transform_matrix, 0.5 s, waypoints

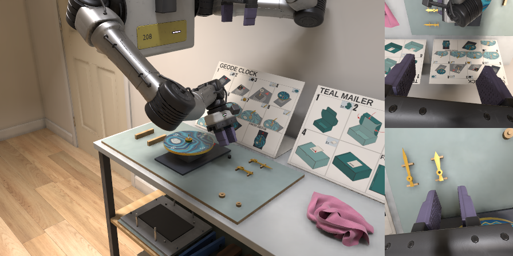R 310 83 117, 49 -2 -87, -4 -100 0, 29. L 275 145 503, 1 -5 -100, -98 18 -2, 94. Base. Camera 1006 -779 670, -64 64 -42, 70 71 1
right matrix: 0.869 -0.037 0.493 0.310 -0.031 -0.999 -0.020 0.083 0.493 0.002 -0.870 0.117; gripper: 0.029
left matrix: -0.183 -0.983 0.014 0.275 -0.982 0.182 -0.051 0.145 0.048 -0.024 -0.999 0.503; gripper: 0.094
base: 0.000 0.000 0.000

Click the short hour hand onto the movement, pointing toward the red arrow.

right matrix: 0.696 0.317 0.645 0.363 0.232 -0.949 0.216 0.105 0.680 -0.001 -0.733 0.084
left matrix: -0.183 -0.983 0.014 0.275 -0.982 0.182 -0.052 0.145 0.048 -0.023 -0.999 0.503
